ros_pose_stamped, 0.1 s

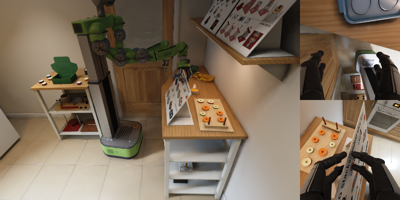R 714 -227 1110, 14 -58 -80, -89 -43 15, 11, tips 18 -14 144, 18 12 143, -18 12 143, -18 -12 144. L 502 355 974, 0 0 -100, 0 -100 0, 126, tips 18 74 147, 18 -74 147, -18 -74 147, -18 74 147. Base. Camera 693 -1331 1662, -19 81 -55, 98 19 -5
right_pose: {position: {x: 0.7141, y: -0.2265, z: 1.1100}, orientation: {x: 0.815, y: -0.487, z: 0.222, w: 0.224}}
right_gripper: {position: 0.0107}
right_thumb: {thumb_x: 0.0184, thumb_y: -0.0144, thumb_z: 0.1444}
right_index: {index_x: 0.0184, index_y: 0.0123, index_z: 0.1434}
right_middle: {middle_x: -0.0184, middle_y: 0.0123, middle_z: 0.1434}
right_ring: {ring_x: -0.0184, ring_y: -0.0122, ring_z: 0.1437}
left_pose: {position: {x: 0.5016, y: 0.3548, z: 0.9737}, orientation: {x: -1.000, y: 0.000, z: 0.000, w: 0.000}}
left_gripper: {position: 0.1261}
left_thumb: {thumb_x: 0.0184, thumb_y: 0.0740, thumb_z: 0.1466}
left_index: {index_x: 0.0184, index_y: -0.0741, index_z: 0.1465}
left_middle: {middle_x: -0.0184, middle_y: -0.0741, middle_z: 0.1465}
left_ring: {ring_x: -0.0184, ring_y: 0.0741, ring_z: 0.1465}
base: {forward: 0.0000, left: 0.0000, turn_left: 0.000}

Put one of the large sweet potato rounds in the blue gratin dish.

right_pose: {position: {x: 0.7143, y: -0.2285, z: 1.1071}, orientation: {x: 0.815, y: -0.487, z: 0.222, w: 0.224}}
right_gripper: {position: 0.0234}
right_thumb: {thumb_x: 0.0184, thumb_y: -0.0199, thumb_z: 0.1461}
right_index: {index_x: 0.0184, index_y: 0.0205, index_z: 0.1464}
right_middle: {middle_x: -0.0184, middle_y: 0.0205, middle_z: 0.1464}
right_ring: {ring_x: -0.0184, ring_y: -0.0197, ring_z: 0.1465}
left_pose: {position: {x: 0.5017, y: 0.3548, z: 0.9736}, orientation: {x: -1.000, y: 0.000, z: 0.000, w: 0.001}}
base: {forward: 0.0000, left: -0.0001, turn_left: 0.000}
